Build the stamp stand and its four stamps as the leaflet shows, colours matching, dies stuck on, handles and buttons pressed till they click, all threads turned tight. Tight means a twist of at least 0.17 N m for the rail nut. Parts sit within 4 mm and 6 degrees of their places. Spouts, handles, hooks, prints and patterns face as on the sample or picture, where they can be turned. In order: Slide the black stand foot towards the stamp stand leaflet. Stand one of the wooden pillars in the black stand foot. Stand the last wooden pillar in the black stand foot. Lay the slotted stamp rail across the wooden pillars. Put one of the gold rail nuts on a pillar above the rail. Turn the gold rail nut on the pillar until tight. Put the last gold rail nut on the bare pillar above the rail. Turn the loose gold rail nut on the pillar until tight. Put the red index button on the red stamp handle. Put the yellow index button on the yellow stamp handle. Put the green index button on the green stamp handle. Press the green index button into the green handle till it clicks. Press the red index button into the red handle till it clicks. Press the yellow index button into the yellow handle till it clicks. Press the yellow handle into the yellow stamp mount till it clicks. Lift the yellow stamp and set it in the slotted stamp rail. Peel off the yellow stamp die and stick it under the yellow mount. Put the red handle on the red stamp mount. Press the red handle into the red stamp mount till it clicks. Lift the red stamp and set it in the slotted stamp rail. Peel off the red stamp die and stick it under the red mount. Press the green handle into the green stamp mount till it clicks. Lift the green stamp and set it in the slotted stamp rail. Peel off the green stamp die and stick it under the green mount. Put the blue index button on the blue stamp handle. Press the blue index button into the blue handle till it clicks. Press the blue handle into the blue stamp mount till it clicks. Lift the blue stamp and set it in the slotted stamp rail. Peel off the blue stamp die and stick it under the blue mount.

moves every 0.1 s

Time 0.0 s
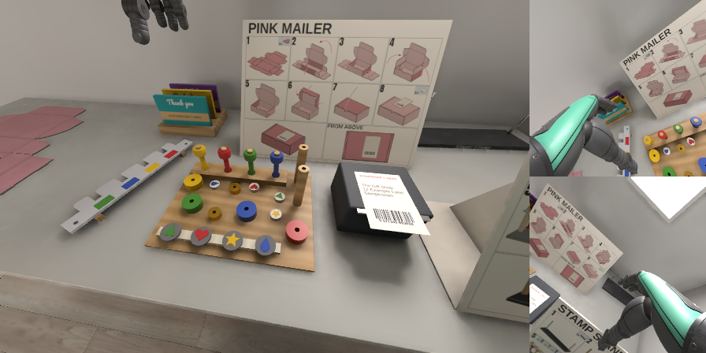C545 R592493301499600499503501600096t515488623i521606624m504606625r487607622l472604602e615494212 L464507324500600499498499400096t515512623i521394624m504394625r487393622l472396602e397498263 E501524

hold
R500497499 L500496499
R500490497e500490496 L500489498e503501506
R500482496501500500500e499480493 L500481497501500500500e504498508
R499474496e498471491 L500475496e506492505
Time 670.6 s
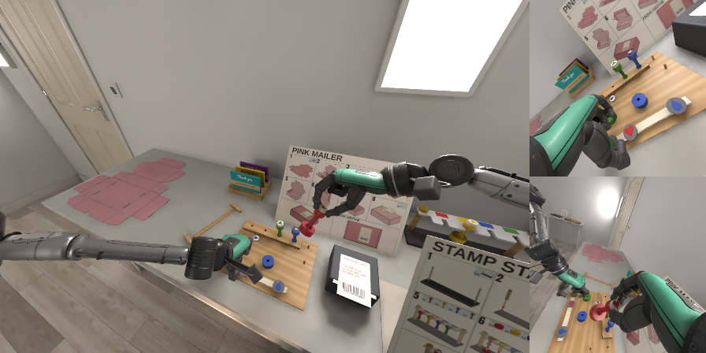C536 R532576325453588496436468569014t514533624i524561625m506562626r490543556l478542551e620540243 L479630318500600500463500407028t516483606i516423608m507457574r490460566l479461560e390553283 E509531

R518461520499497518500
R518461520499497518500
R517460519499497519500
R517460519499498519500
R516461519499498518500e492516514
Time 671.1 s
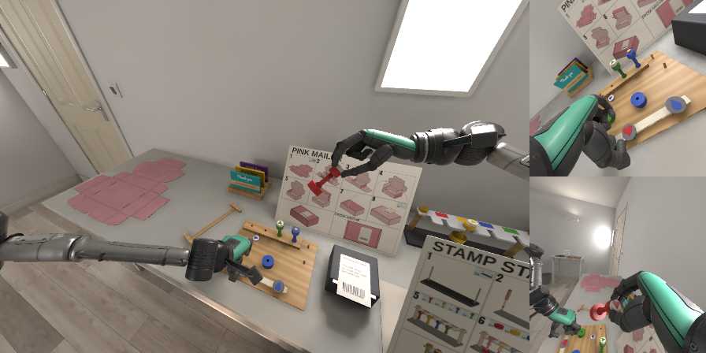C536 R541554336427568493446449567014t514532624i524561625m506562626r490543556l478542551e619544246 L479631318500600500463500407028t516483606i516423608m507457574r490460566l479461560e390553283 E509531

R515464518499498516500e490520515
R514470516499498515500e488521517
R511477512500499512500e490516513
R506485507500499507500e493511509
R503491504500500504500
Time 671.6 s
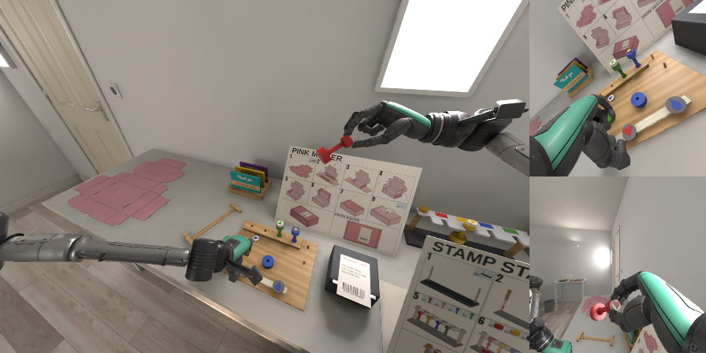C536 R546541342415552490456439566014t514532624i524561625m506562626r490543556l478542551e614553253 L479631318500600500463500407028t516483606i516423608m507457574r490460566l479461560e390553283 E509531

hold
hold
hold
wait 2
Rt503518494m500486493 L501505500
L501511499
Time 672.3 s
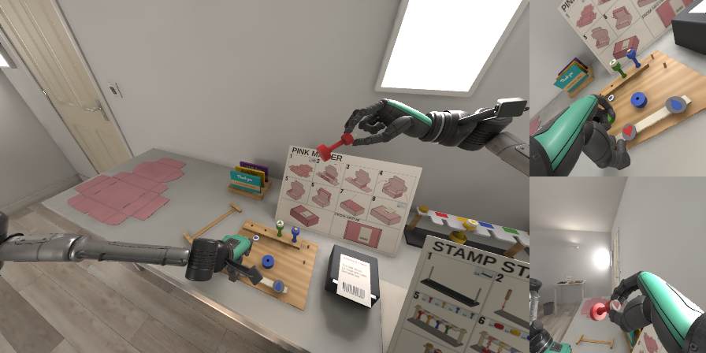C536 R546540342414551490457439566014t515532624i524561625m506562626r490543556l478542551e614553253 L480632318500600500463500407028t516483606i516423608m507457574r490460566l479461560e390554283 E509531

L501516499
L501517500
L501515500
L501511500
hold
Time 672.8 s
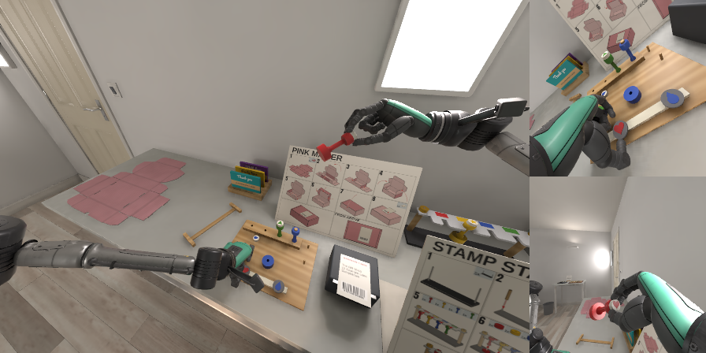C536 R546540342414551490457439566014t515532624i524561625m507562626r490543556l478542551e614553253 L480639318500600500463500407028t516483606i516423608m507457574r490460566l479461560e392558284 E509531

L500501500
hold
hold
Lt501495500i501505500
hold
Li500505500
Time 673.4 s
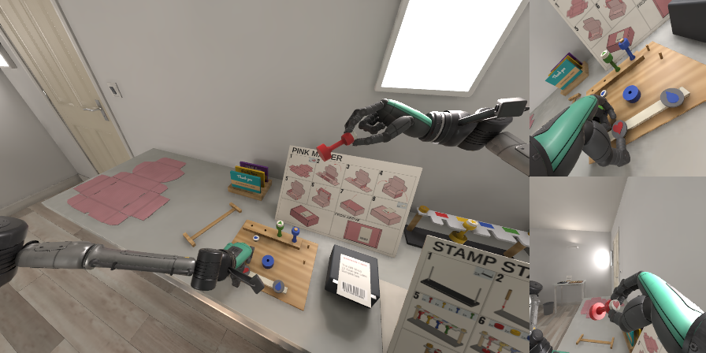C536 R546540342414551490457439566014t515532624i524561625m507562626r490543556l478542551e614553253 L480640318500600500463500407021t517479606i517428608m507457574r490460566l479461560e392558284 E509531

Lt500498500i500505500
Li501505500
Lt499504500i500505500
Li500505500
Lt500499499i500501499
